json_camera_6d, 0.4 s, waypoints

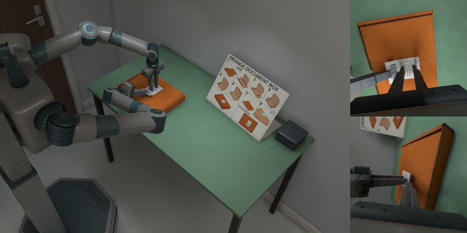R -176 -141 1966, 63 -13 77, -35 84 42, 0. L -126 -173 2006, -1 68 74, 71 -51 48, 28. Base. Camera 2223, 1 -68 -74
{"right": {"position": [-0.176, -0.141, 1.966], "rotation": [0.698, 0.531, -0.479, -0.345, 0.837, 0.425], "gripper": 0.000}, "left": {"position": [-0.126, -0.173, 2.006], "rotation": [-0.700, -0.531, 0.478, 0.715, -0.511, 0.478], "gripper": 0.028}, "base": [0.000, 0.000, 0.000]}

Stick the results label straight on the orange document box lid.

{"right": {"position": [-0.189, -0.139, 1.948], "rotation": [0.698, 0.531, -0.480, -0.341, 0.837, 0.428], "gripper": 0.015}, "left": {"position": [-0.127, -0.169, 2.010], "rotation": [-0.699, -0.532, 0.478, 0.715, -0.512, 0.476], "gripper": 0.027}, "base": [0.000, 0.000, 0.000]}
